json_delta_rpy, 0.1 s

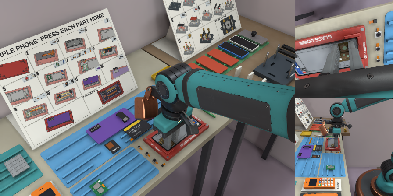R 442 -191 20, 0 0 -100, 36 93 0, 19. Camera 264 336 702, 32 -66 -68, -90 -44 0

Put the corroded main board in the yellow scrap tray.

{"arm": {"grip": 0.14}}
